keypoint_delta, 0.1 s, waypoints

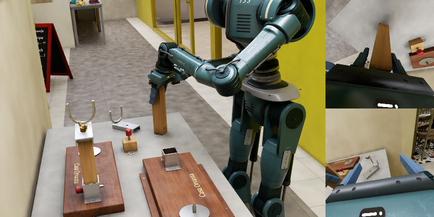R -72 479 1699, -96 13 -23, -23 2 97, 110. L -56 507 1511, -28 95 17, -51 0 -86, 60. Base. Camera 1477, -2 34 94, 100 6 0

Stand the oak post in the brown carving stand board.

L501499500519500534478501465 B500500500
